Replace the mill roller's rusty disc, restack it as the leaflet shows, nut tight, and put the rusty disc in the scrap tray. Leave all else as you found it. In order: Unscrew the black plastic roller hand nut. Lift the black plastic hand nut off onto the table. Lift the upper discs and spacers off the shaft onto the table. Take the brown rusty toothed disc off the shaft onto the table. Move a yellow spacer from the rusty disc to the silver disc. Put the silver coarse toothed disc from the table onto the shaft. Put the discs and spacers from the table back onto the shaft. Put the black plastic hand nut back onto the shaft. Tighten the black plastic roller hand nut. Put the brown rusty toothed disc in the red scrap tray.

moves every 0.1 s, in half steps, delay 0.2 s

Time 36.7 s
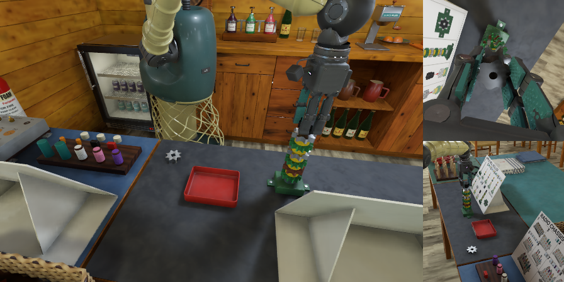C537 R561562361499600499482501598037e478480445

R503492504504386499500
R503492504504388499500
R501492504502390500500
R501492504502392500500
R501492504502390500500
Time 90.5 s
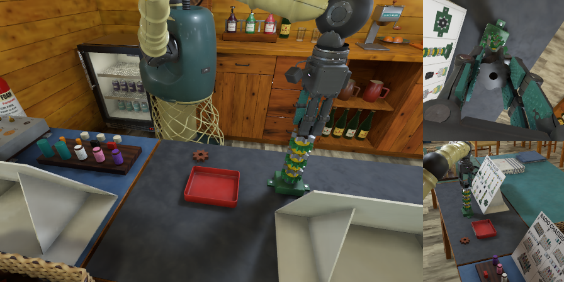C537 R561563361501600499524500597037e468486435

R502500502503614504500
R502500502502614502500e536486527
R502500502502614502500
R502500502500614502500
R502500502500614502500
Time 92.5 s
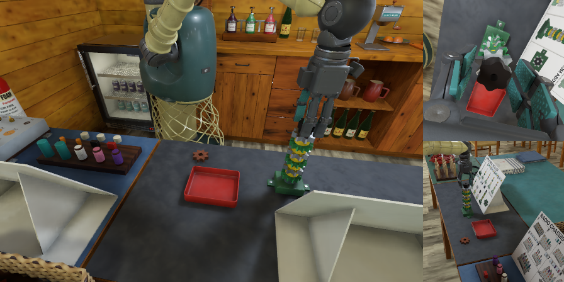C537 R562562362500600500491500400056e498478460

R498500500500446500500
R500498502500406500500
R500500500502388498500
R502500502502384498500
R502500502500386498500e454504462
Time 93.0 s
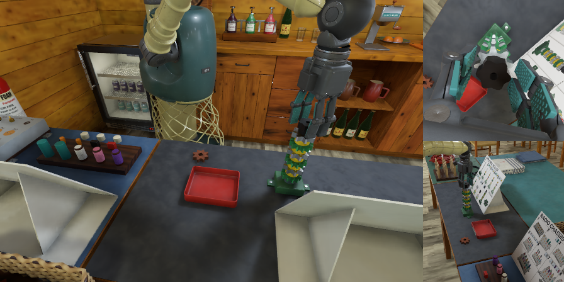C537 R562563362500600500549500413056e491478455

R500498502500386500500
R498498500500386500500
R500500500502386498500
R500500500502386498500
R500500500500386498500e460518463
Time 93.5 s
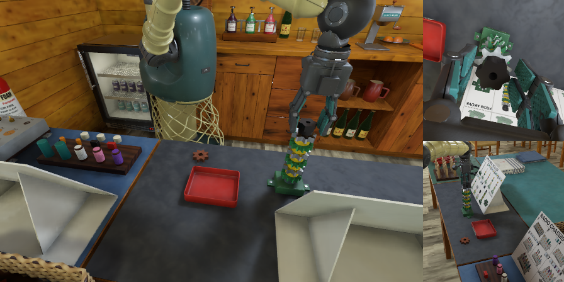C537 R562563362500600500600500504056e480480446

R500498502500386498500
R500498502500388500500
R500500500500390500500
R502500500502390500500e471526468
R500500500502390498500
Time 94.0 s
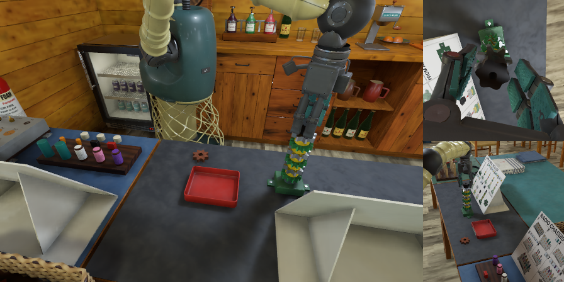C537 R562563362500600500544500590056e471485437

R500500500500392498500
R500500502500392500500
R500500502500392500500e478528473
R500500500502392498500
R498500500502392498500
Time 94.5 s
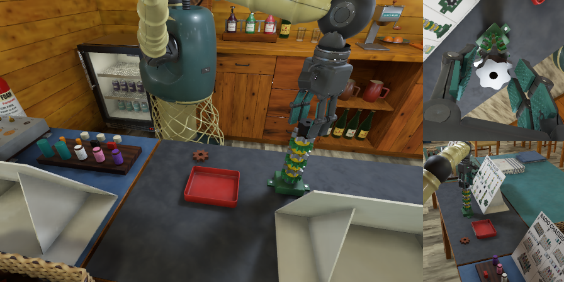C537 R562563362499600500445500583056e464491429

R500498502500390498500
R502498502500390500500
R500500502500392500500e487528480
R500502500500396498500
R498500498500416498460
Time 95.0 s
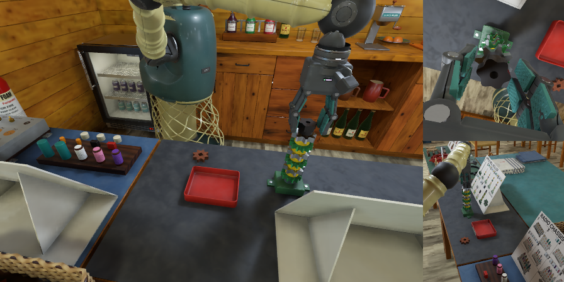C537 R562563362500600500400500495056e459498424

R500498502500458500460
R502498502500488500460
R502500500500500500460
R500500500500502500490
R500500500500502500490
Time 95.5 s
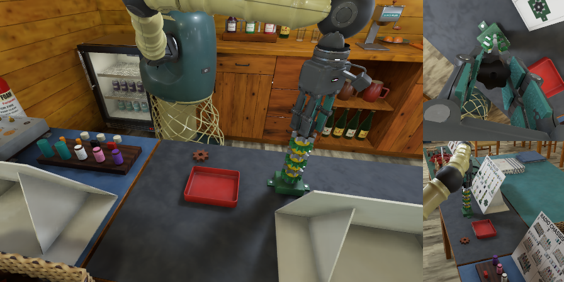C537 R561563361500600500410500457037e458500422

R500500500500520500490
R500500500500562500500e507490507
R500500500500594502500
R500500500500604502500
R502500502500604502500e513478516
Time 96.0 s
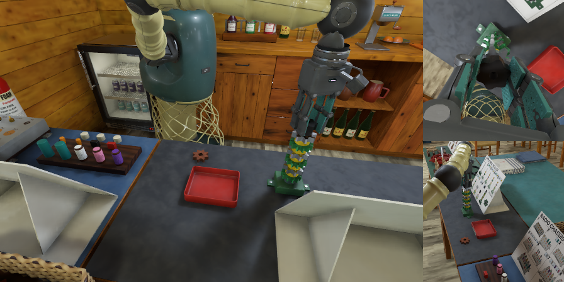C537 R561563361500600500400500497037e459498424

R500500500500606502500
R500500500500608502500
R502500502500608502500e521478521
R502500502501610504500
R502500502501610504500
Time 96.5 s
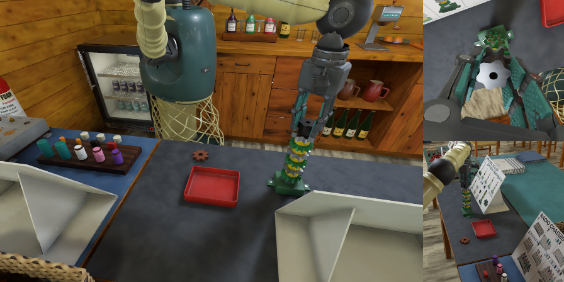C537 R561563361501600500444501583037e463491429

R502500502501608504500e528480524
R502500502501608504500
R500500502502610502500
R502500502502610502500
R502500502503612504500
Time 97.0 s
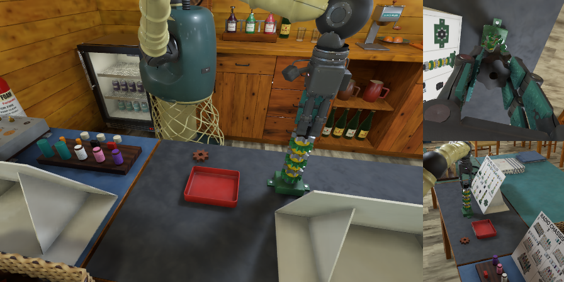C537 R561563361501600499544500590037e469484437

R502500502502614502500e536486527
R502500502500616502500
R500500502500616502500
R502500502500614502500e539490531
R502500502500614502500
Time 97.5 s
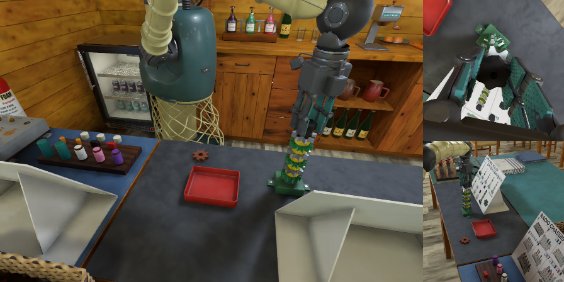C537 R562563361500600500600500503037e479479445

R500500502500614502500
R502502502501614504500
R502502502501614504500
R502502502501616504500e545502530
R500500502503616504500
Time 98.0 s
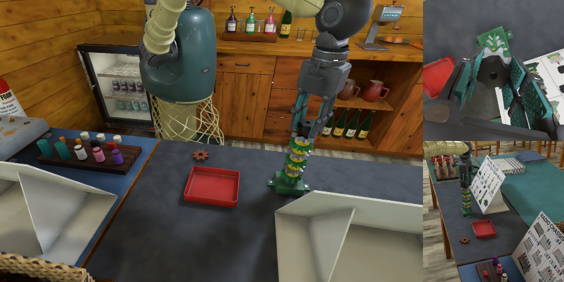C537 R562563362501600500550499413037e490477455

R500500502502582502500
R502500502502538502500
hold
hold
R502500502502498502519
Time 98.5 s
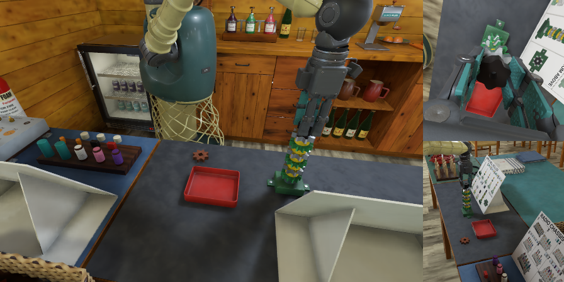C537 R562563362501600499491500400037e497477460

hold
hold
hold
R498500500500488500500
R496500499500446500500
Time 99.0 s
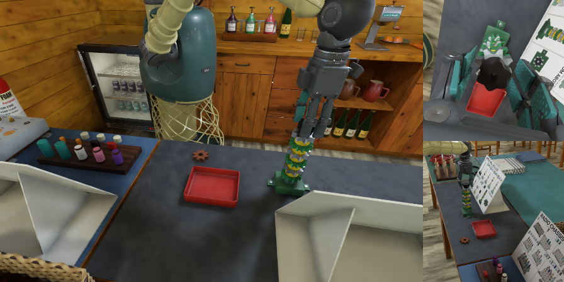C537 R562563362500600500491500400056e497478459

R498500498500406500500
R498500498500388500500
R502500502500386498500
R503498504502384498500
R500498502502386500500e454510460
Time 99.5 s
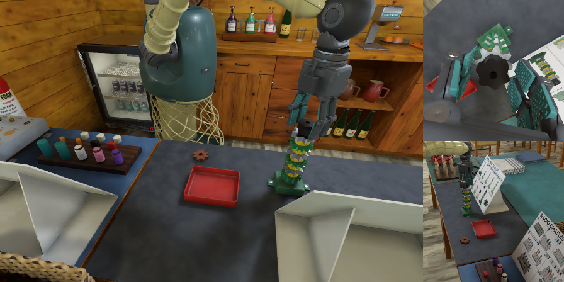C537 R562563361500600500567500425056e489478453

R500500500500388500500
R500500500500386498500
R500498502502384498500
R500498502502386500500
R500500500500386500500e462522465
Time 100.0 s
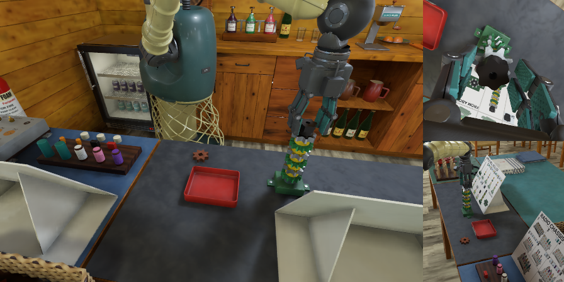C537 R562563362500600500597500525056e477481443

R500500500500386498500
R500500500502390498500
R500500502502392498500
R502500502500390500500
R500498500500390498500
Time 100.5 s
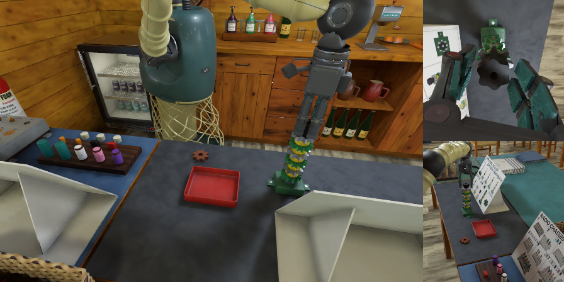C537 R562563361500600501525500597056e468487435

R500500500500390498500e474526472
R498502500500392500500
R500500502500392500500
R502498502500392500500
R500498502502390498500e482528476
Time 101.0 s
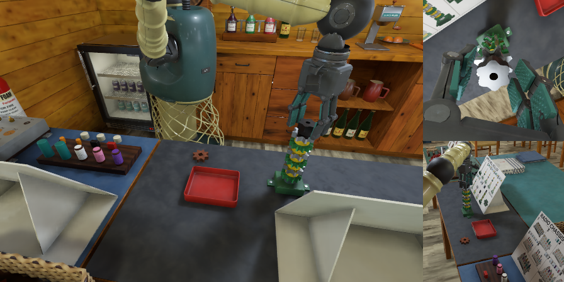C537 R561563361500600500429500570056e463493428

R500500500502390498500
R500502500500392500500
R500500502500394500500e487526482
R500498502500416500460
R500500500500458500460
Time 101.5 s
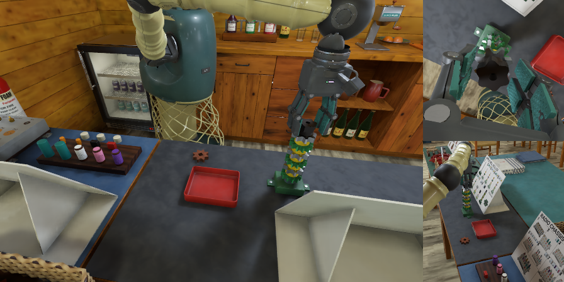C537 R562563361500600500403500475056e459500423

R500500500500490500460
R500498502500500500460
hold
hold
R500498502500520500500
R500498502500562500500
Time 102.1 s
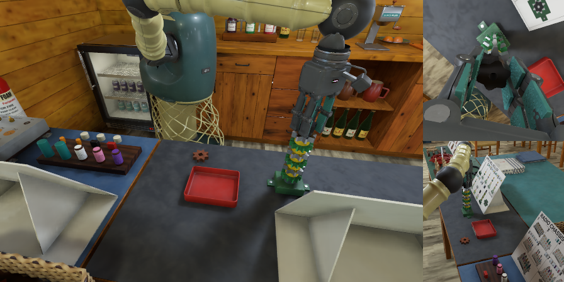C537 R561563361500600500410500457037e458501422

R500498502500592500500e508482511
R500498502500602500500
R500498502500606500500
R500498502500606502500
R500498502500608502500e517478520
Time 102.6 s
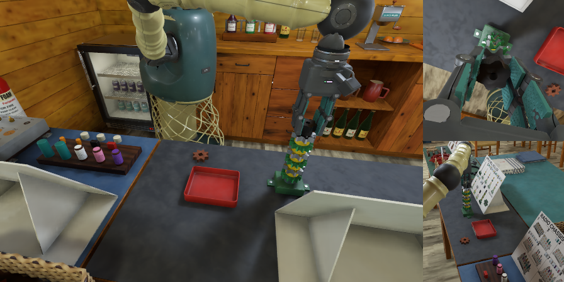C537 R561563361500600500403500526037e460496426

R502500502500610502500
R502500502500610502500
R502500502501608504500e524478523
R502500502501608504500
R502500502501610504500
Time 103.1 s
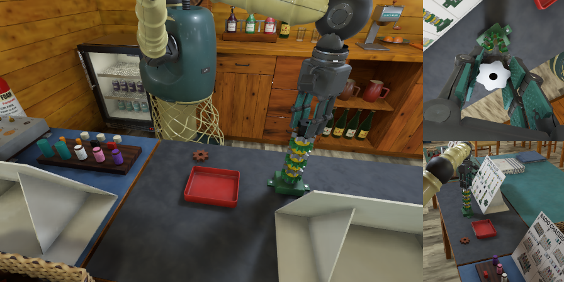C537 R561563361501600500473500596037e465489432

R502500502501610504500
R502500502502610502500e530484526
R502500502500612502500
R502500502500614502500
R502500502502614502500e537486529
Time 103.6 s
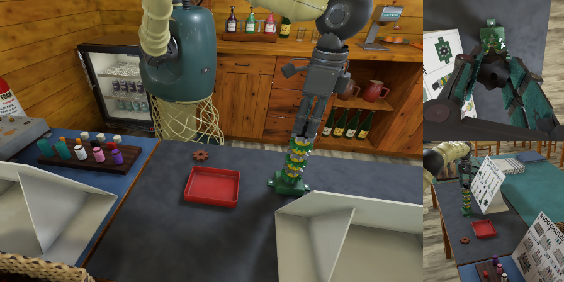C537 R561563362500600500570500572037e473483440

R502500500502616502500
R500500500500616502500
R500500500500614502500e541490532
R500500500501614504500
R498500500501616504500
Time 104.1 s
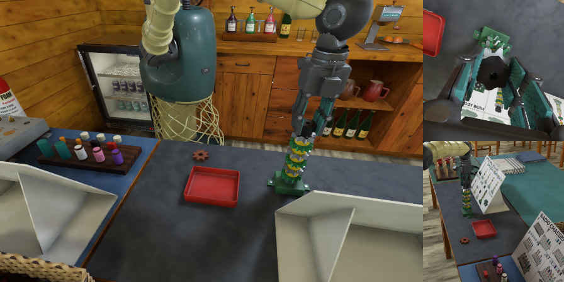C537 R562563362501600500596499471037e483478449

R498500500501616504500e545498532
R498500500501614504500
R498500500503612504500
R498500500503584504500
R498500500503538504500
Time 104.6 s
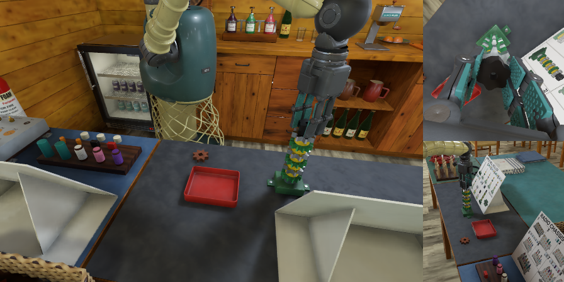C537 R562563362501600499519499402037e494477458

hold
R498500502
R500500502503500504519
hold
hold
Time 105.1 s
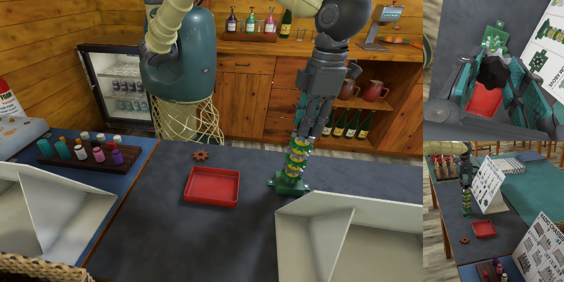C537 R562563362501600499491500400037e497478460

hold
R500500500500498500500
R500500500500468500500
R500498502500422500500
R498498502500394498500e453496467
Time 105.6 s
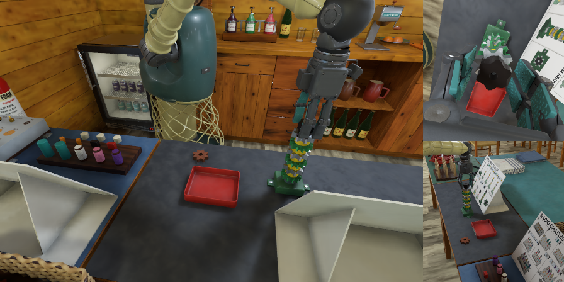C537 R562563362500600500495500400056e496478459

R498500500502386498500
R500500500502386498500
R502500500500386498500
R500498502500388500500
R498498502500386500500e456512462
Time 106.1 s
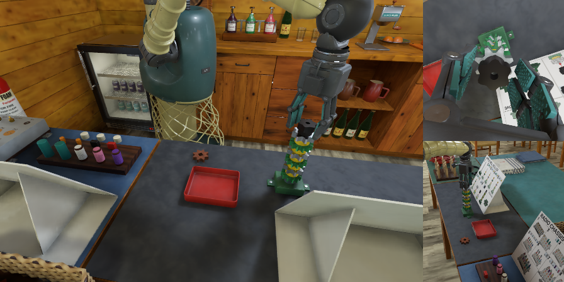C537 R562563362500600500581500442056e485479450

R500500500502384498500
R500502498502386498500
R500500500500386498500
R502498502500386498500
R500498502500388500500
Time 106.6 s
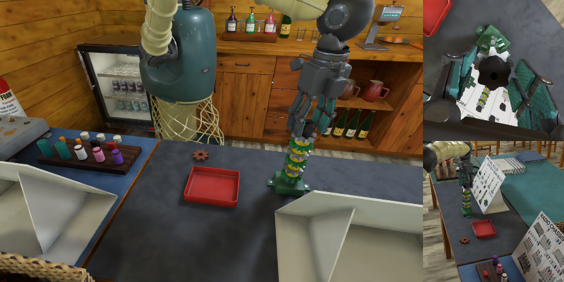C537 R561564361500600500589500545056e474482440

R500500500500390500500e469524468
R500500500502390498500
R500498500502392498500
R500500502500392500500
R500500502500392500500
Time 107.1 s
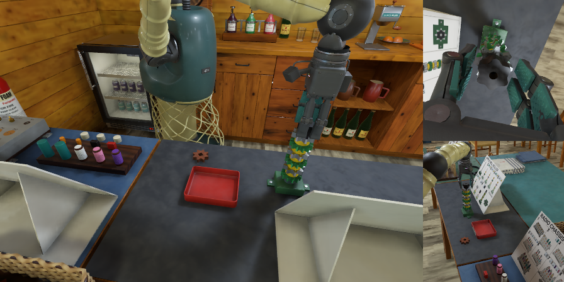C537 R561563361500600500503500600056e466489432

R502500502500392498500e478526475
R500500500500390498500
R498500500500390500500
R500498500500394500500e485526478
R502498502502396498500
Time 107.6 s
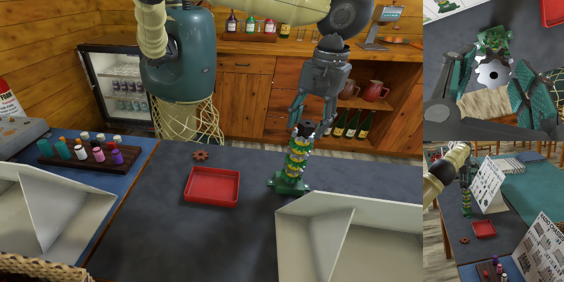C537 R561564361500600500416500554056e461495426

R500502500502396498500
R500500500500398500460
R500500502500432500460
R500498502500474500460
R500498500500494500460
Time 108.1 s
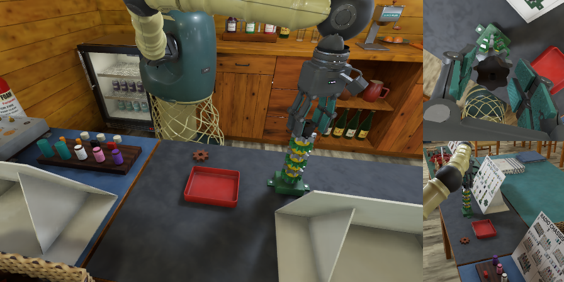C537 R561564361500600500407500462050e458501422

R500500502500504500500
R500500502500538500500e500496502
R500500502500580500500
R500500502500602500500
R500500502500608502500e513478516
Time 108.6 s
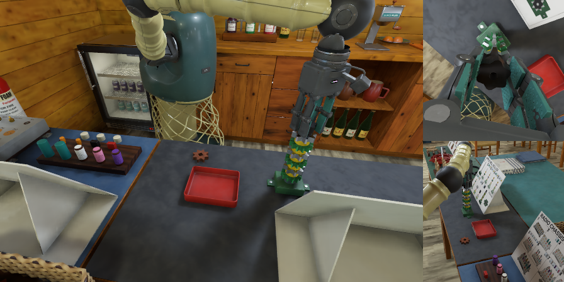C537 R561564361500600500403500476037e459499423

R500500502500608502500
R500500502500606502500
R500500502500606502500e519478521
R502498502501606504500
R502498502501608504500e524478523
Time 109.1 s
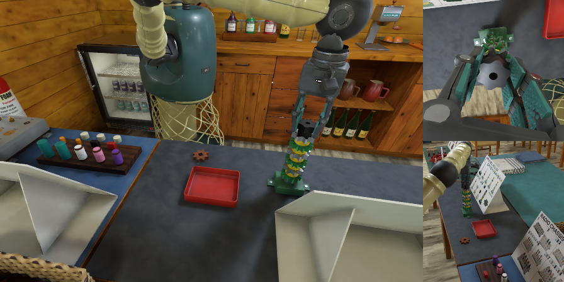C537 R561564361501600500428501570037e462493428

R502498502501608504500
R502498502501608504500
R502498502502610502500
R502498502502612502500e530482526
R502498502500612502500
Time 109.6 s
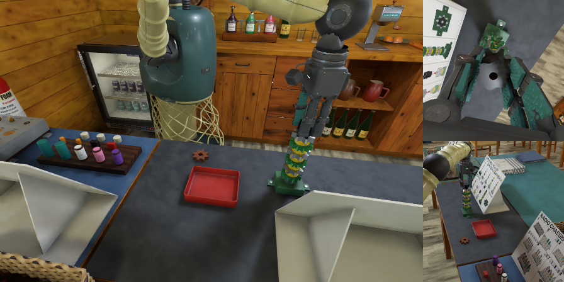C537 R561563361501600500523500597037e468486435

R502498502500612502500
R502498502502614502500e535484529
R502498502500612502500
R502498502500612502500
R502498502501612504500e539490531
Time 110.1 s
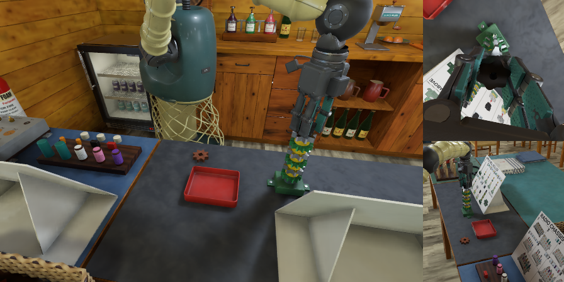C537 R561563362501600500596499526037e477480444

R502498502501614504500
R500498502501612504500
R500498502501614504500
R500498502503606504500
R500498502503590504500
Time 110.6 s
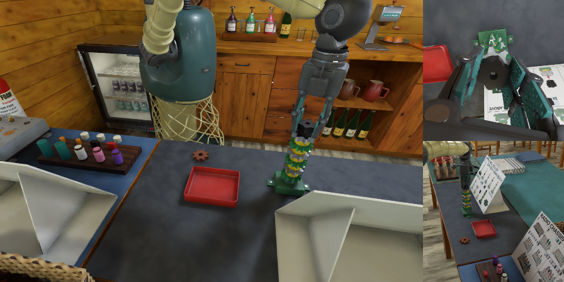C537 R562563362501600500570499429037e488477453

R500498502503576504500
R500498502500572502500e527506516
R500498502500562502500
R500498502500534502500
hold
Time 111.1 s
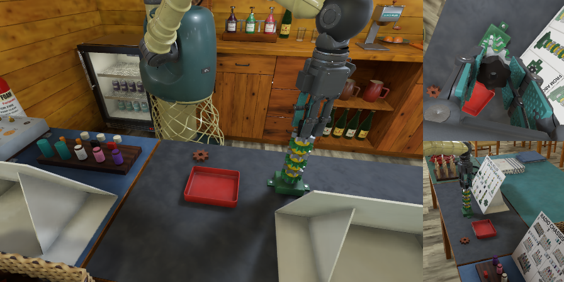C537 R562563362500600500501500400037e496478459

hold
R500498502500506500525
hold
hold
hold
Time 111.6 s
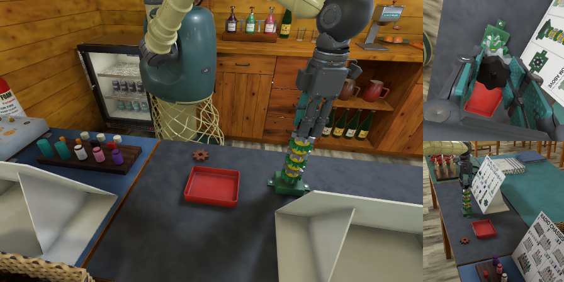C537 R562563362500600500493500400040e496478459

R500500500
R500480500
R498454500500500500504
R491442505
R479450511500502498500
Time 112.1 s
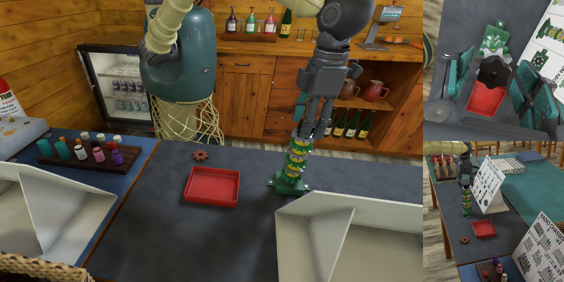C537 R562560362500600500491500400065e496477460

R459478520499504494500
R436510532499508492500
R421528540499510490500
R415536543499510490500e428440533
R413542543499508490500
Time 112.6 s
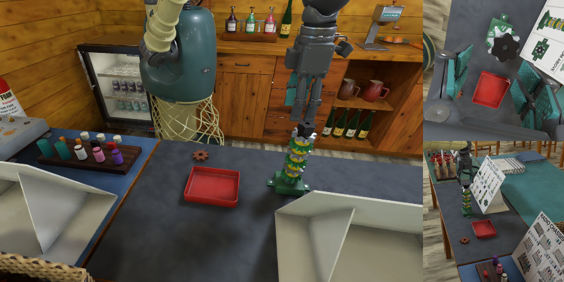C537 R551555367505600499487499401066e485464468

R413548543499508490505
R417554543499510490500
R421558540499510490506
R421564538499508490500
R422566536499508490504
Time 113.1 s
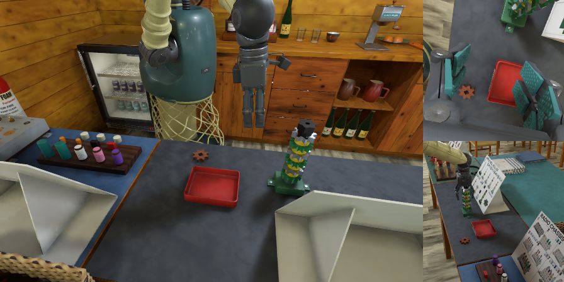C537 R528568379515599496478499402074e467453474

R429568537499508492500e438492489
R431570537499508492505
R430572535499508492500
R432570532499508492500
R446558528499506494500
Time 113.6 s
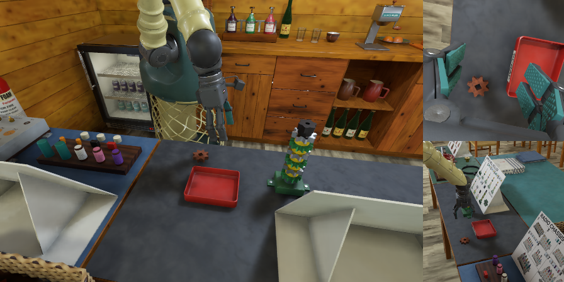C537 R507588388524597492470500404084e449451470

R461540520499504496500
R479520511
R495506505500502500500
hold
R500498500
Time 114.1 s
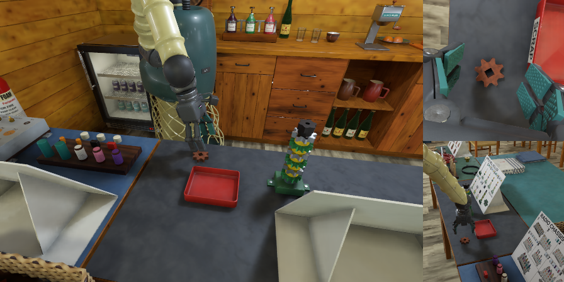C537 R496599394528596490467500406084e440453466

hold
hold
R502518500498500500496
R502536500498500500491
R502548498
